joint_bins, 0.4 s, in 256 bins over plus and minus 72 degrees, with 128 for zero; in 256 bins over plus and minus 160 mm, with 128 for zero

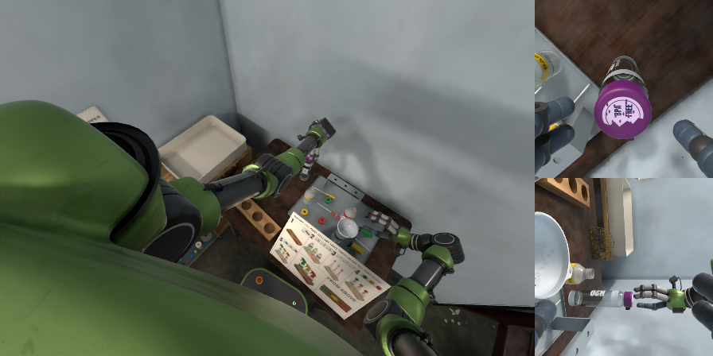R joints 23 12 75 39 -98 -107, 524 -194 270, 10 98 -17, -1 17 98, 104, tips 0 -61 145, 12 60 147, -12 60 146. L joints -9 44 39 -29 -54 -129, 759 158 245, 0 -2 -100, 86 51 0, 76, tips 0 47 146, 12 -45 146, -12 -45 146. Torso joints 803. Base. Camera 95 33 1043, 45 26 -86, 50 -87 0

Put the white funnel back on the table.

110 123 153 96 135 102 210 128 128 128 128 128 128 128 128 128 128 128 128 128 128 128 153 128 128 128 128 128 128 128 128 128 128 128 128 128
